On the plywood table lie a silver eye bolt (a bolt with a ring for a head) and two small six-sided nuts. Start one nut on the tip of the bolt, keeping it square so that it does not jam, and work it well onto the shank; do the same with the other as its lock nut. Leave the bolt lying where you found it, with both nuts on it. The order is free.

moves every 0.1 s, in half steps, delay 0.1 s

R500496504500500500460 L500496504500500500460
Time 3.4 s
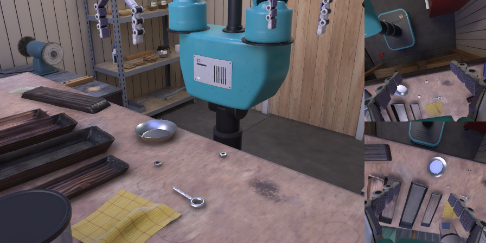C524 R460547478500600500573500432116e489452575 L567545481500600500573500432116e568438576

R502504498500500500460 L494500496500496500460
R505516490500502500460 L487506487500490500460
R514540469500504500460 L468520462500478500460
R523568444500506500460 L448536435500464500466
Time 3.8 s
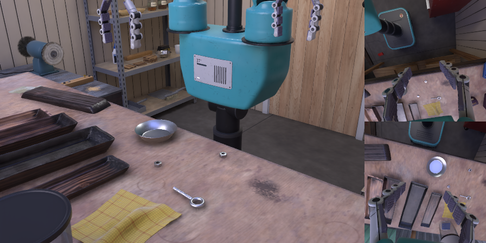C524 R461548477500600500573500431085e489452574 L566546480500600500575500434075e568438575

R529592424500506500469 L430548412500454500500
R531604414500508500500 L420556399500446500500
R533610412498508500500 L415558395498444500500
R535608416498508500500 L415558397498442500500
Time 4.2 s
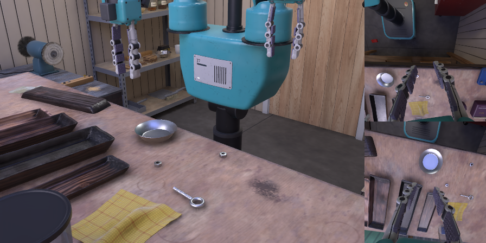C524 R465563464500600501570501429043e489461563 L555554465500600501589500455044e567437556

R533602422498508500500 L416556399498442502500
R530590430498508500500 L418556399498442502500
R521566449 L417556397498442502500
R512538469 L415558397498444500500
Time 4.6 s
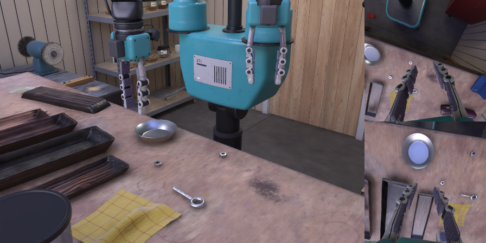C524 R470580451500600500567501426043e489477550 L542564448500600500599500486044e562442533

L416558399498444500500
L416556399498444500500
L415556397498442502500
L417556395498442502500
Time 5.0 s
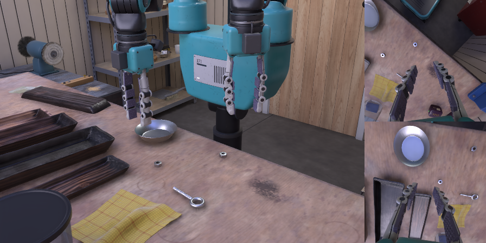C524 R471583449500600500566500425043e489482547 L528573431501600500599499517044e554452515

L417558395498442502500
L417558397498442500500
L418562399498444500500
R500496504 L422568405498446500500
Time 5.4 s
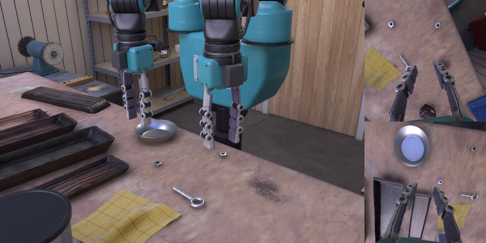C524 R471583448500600500566500425043e489482547 L515584414501600501588499548044e546466500

L437564422498456502500
L459552448498470502500
L478532473
L492514493
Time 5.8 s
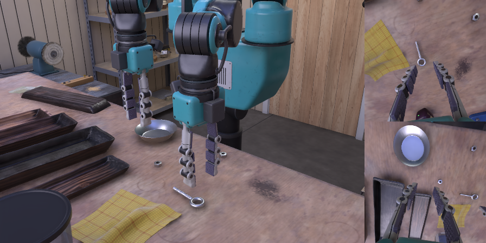C524 R471583448500600500566500425043e489482547 L505594401501600501575499567044e540483489

L498502500498498500500
hold
L500496502
hold
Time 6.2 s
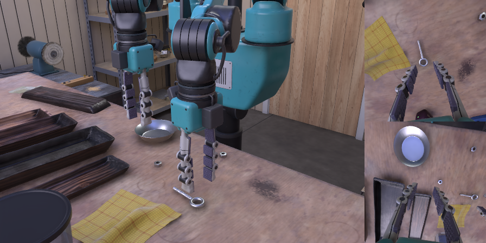C524 R472583449500600500566500425043e489482547 L504596401500600500573500568044e539486488

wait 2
R500494504 L500492504
R500494506 L500490506
R500494506
hold
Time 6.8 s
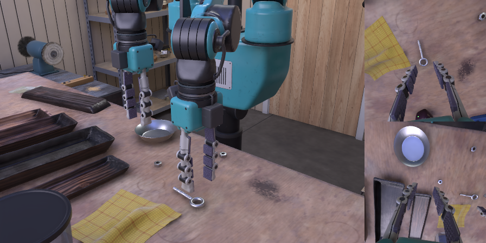C524 R472583449500600500566500425043e489482547 L504595401500600500573500568044e539485488

hold
hold
L498506500
L498518498
L496536494
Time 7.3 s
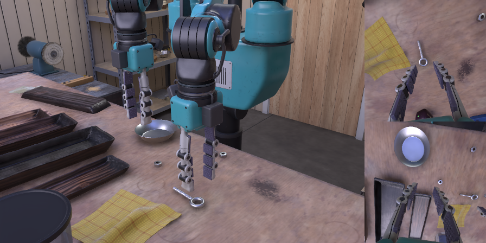C524 R472583449500600500566500425043e489481547 L504595401500600500573500568044e539485489

L496546494
L496546496
L498538500
L500526502
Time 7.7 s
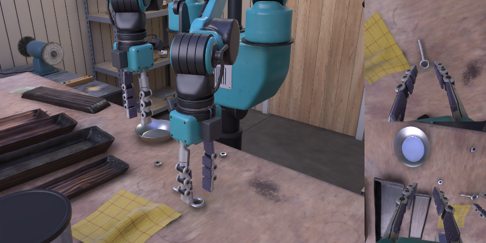C524 R472583449500600500566500425043e489481547 L503602400500600500573500568044e538491486

L500514504
hold
L500500502
hold
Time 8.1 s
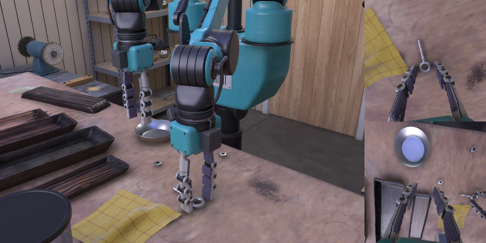C524 R472583449500600500566500425043e489481547 L503606400500600500573500568044e537493485

hold
hold
L500496504500500502460
L500496504500500502460
L500496504500500500460
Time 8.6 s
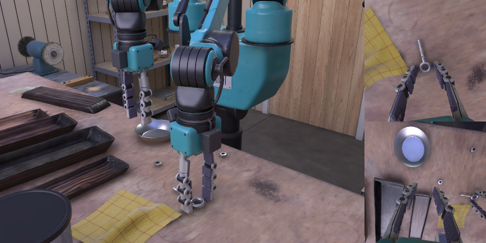C524 R472583449500600500566500425043e489481547 L503606400500600500573500568044e537493485

L500496504500500500460
L500496502500500500490
L500496502500500500490
R502496502 L500494502500500500490
R510504493 L500490502
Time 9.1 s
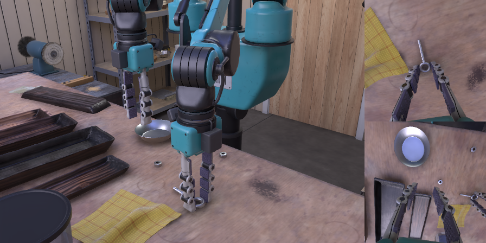C524 R472583449500600500566500425043e489481547 L504606400500600500573500568030e538493485

R521514483 L500480504500500502500
R544538461 L505456514509494511500
R561560444500502500500 L512436527521488521500
R559566448 L523426543534478536500
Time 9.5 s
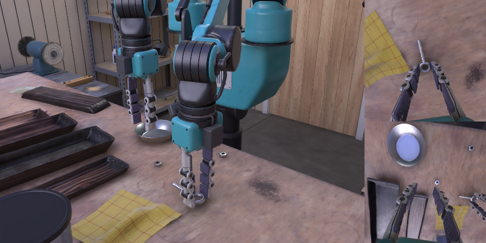C524 R475586445500600500566500425043e491485545 L504603400497600502572500569030e538492486

R544556461 L528430556543472547500
R523534483 L532438564548468557500
R510516495 L532444570548468561500
L530452570544470563500
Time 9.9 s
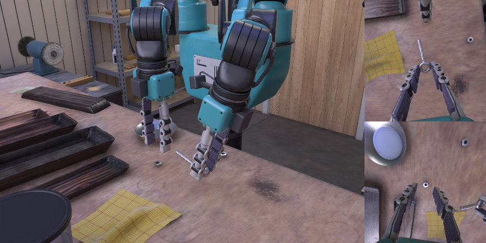C524 R482595438499600500566501425043e494498539 L508593409471593522561501579030e548486485

R500498502 L530456566540472560500
L523468551529478546500
L516478533518486531500
L507488518509494515500
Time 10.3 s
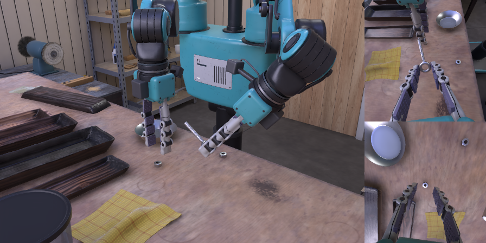C524 R483596438500600500566500425043e494498539 L513587418441574532548501588030e559484484

hold
hold
hold
R500496504
hold
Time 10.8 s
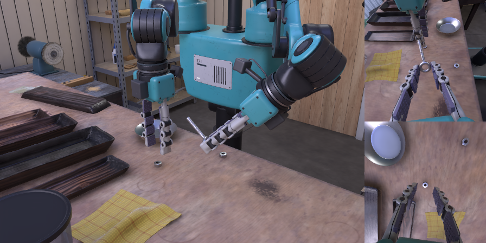C524 R483596438500600500566500425043e494498539 L513586419437570533547500588030e561484484

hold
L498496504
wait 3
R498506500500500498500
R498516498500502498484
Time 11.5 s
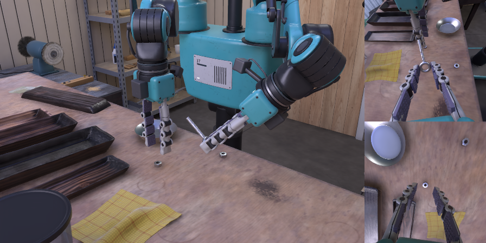C524 R482596438500600500566500425043e494498539 L513586419437571533547500588030e561484484

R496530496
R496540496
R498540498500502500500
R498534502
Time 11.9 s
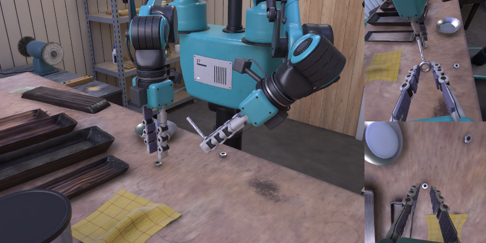C524 R482600437501600500565500424027e493502538 L513586419437571533547500588030e561484484

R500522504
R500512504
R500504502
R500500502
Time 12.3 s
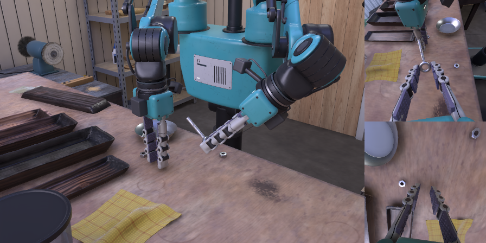C524 R482605437501600500564500424027e493506537 L513586419437571533547500588030e561484484

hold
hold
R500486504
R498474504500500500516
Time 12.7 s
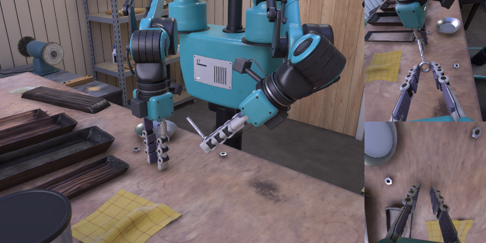C524 R482606437501600500565500424027e493507537 L513586419437571533547500588030e561484484

R491456515
R480446529
R460444559500498500500
R443450586500496500500
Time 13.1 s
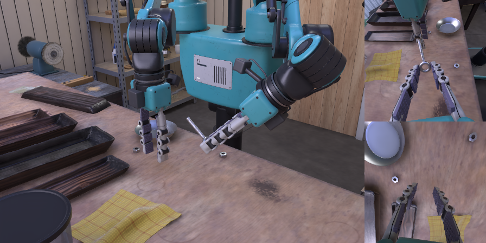C524 R480600439500600500565500424043e493502538 L513586419437570533547500588030e561484484

R436466598
R438482594500496500500
R456496567
R474502538
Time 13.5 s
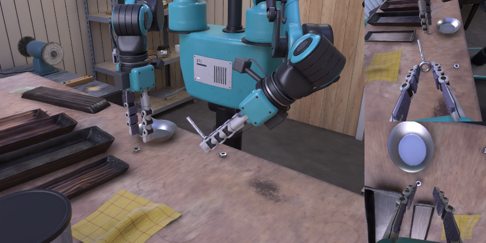C524 R470595454501600500566499425043e489485545 L513586419437570533547500588030e561484484

R491504517
hold
hold
hold
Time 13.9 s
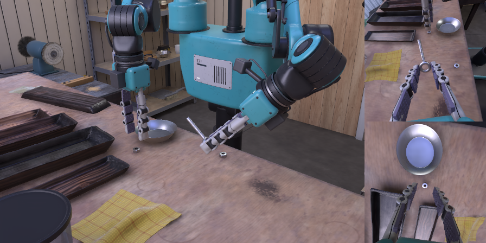C524 R468596456500600500567500425043e487483547 L513586419437570533547500588030e561484484

hold
hold
R498506500500502502500
R496516496500504502484
R494530494498506502500
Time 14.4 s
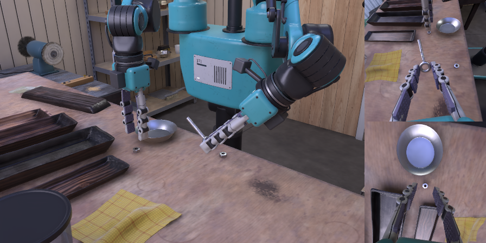C524 R468596456500600500566500425043e487483546 L513586419437571533547500588030e561484484

R494540494498506500500
R496540496
R498534500
R500522502
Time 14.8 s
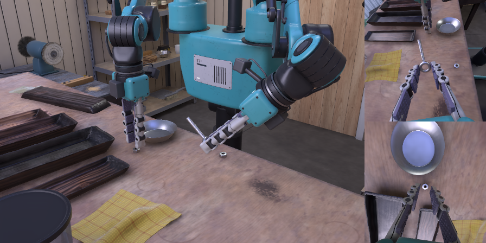C524 R467602455500600500564500423027e486488544 L513586419437571533547500588030e561484484

R500514502
hold
hold
hold
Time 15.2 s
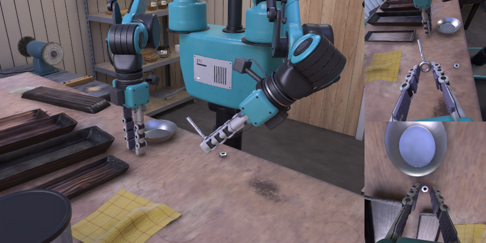C524 R467606455500600500564500423027e486490543 L513586419437571533547500588030e561484484

hold
R500496504500500500472
hold
hold
hold
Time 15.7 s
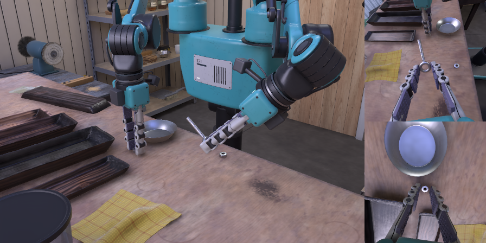C524 R467606455500600500564500423018e486490543 L513586419437571533547500588030e561484484

hold
hold
R500492502
R500482502
R508456494498504494500
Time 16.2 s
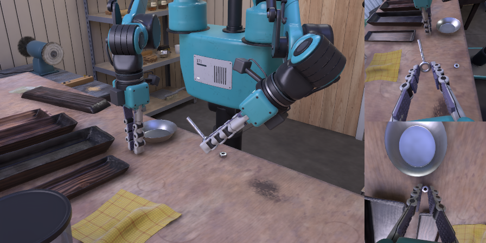C524 R467606455500600500564500423015e486490543 L513586419437571533547500588030e561484484

R519418483491508483500
R536390466484514467500
R551380451477520453500
R562384438474524443500
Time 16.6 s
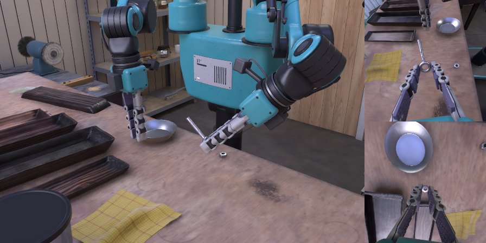C524 R471594451510599495560490420015e486485546 L513586419437570533547500588030e561484484

R568392432474526435500
R570396430474524433500
R572400429476524431500
R568414434480520437500
